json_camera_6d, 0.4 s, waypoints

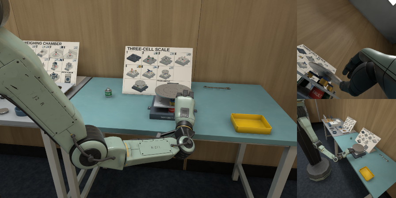R 150 15 977, 17 -16 97, 5 -98 -17, 20, tips 19 37 149, 27 76 150, 5 76 150, -16 76 145. Base. Camera 1405, 0 -90 -44
{"arm": {"position": [0.150, 0.015, 0.977], "rotation": [-0.984, -0.078, 0.162, 0.050, -0.983, -0.175], "gripper": 0.020, "thumb": [0.019, 0.037, 0.149], "index": [0.027, 0.076, 0.150], "middle": [0.005, 0.076, 0.150], "ring": [-0.016, 0.076, 0.145]}, "base": [0.000, 0.000, 0.000]}

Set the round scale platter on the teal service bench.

{"arm": {"position": [0.171, -0.035, 1.081], "rotation": [-0.984, -0.083, 0.157, 0.055, -0.983, -0.173], "gripper": 0.021, "thumb": [0.019, 0.036, 0.149], "index": [0.027, 0.076, 0.150], "middle": [0.005, 0.076, 0.150], "ring": [-0.016, 0.076, 0.145]}, "base": [0.000, 0.000, 0.000]}
